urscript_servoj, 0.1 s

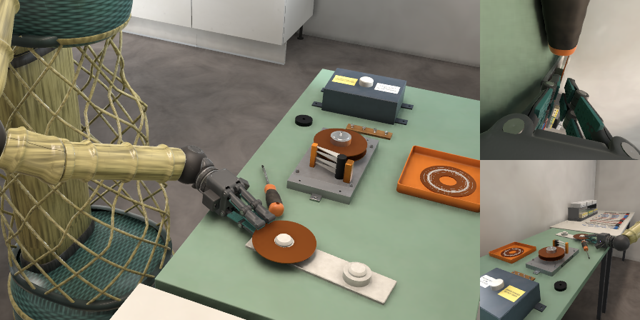R joints 34 54 102 108 -39 80 21, 718 -349 852, 91 -39 -13, 12 -6 99, 12. Torso joints 810. Camera 1088 -1362 1701, -32 78 -54, 92 40 3
servoj([0.5867, 0.9434, 1.7746, 1.8889, -0.6793, 1.3971, 0.3683])
rq_move(229)
set_torso([0.810])

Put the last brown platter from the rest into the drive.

servoj([0.5957, 0.9462, 1.7764, 1.8882, -0.6707, 1.3901, 0.3648])
